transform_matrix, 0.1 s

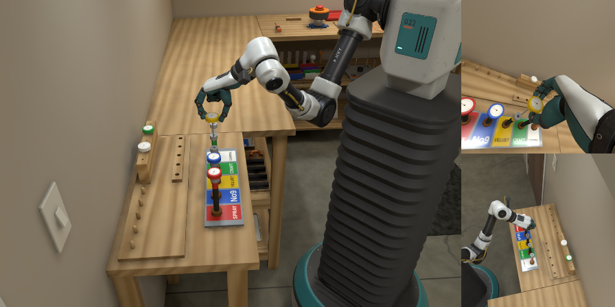R 480 -350 253, 11 -11 -99, 50 -85 15, 34, tips 15 22 125, 24 71 126, 6 72 125, -10 42 60, -22 41 54. Base. Camera 1108 364 784, -57 -59 -57, -70 71 -3
matrix: 0.859 0.499 0.113 0.480 0.510 -0.854 -0.106 -0.350 0.044 0.149 -0.988 0.253; gripper: 0.034; thumb: 0.015 0.022 0.125; index: 0.024 0.071 0.126; middle: 0.006 0.072 0.125; ring: -0.010 0.042 0.060; little: -0.022 0.041 0.054
base: 0.000 0.000 0.000

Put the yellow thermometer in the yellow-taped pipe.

matrix: 0.858 0.497 0.129 0.480 0.509 -0.856 -0.094 -0.349 0.063 0.146 -0.987 0.249; gripper: 0.020; thumb: 0.015 0.029 0.123; index: 0.024 0.069 0.125; middle: 0.006 0.068 0.124
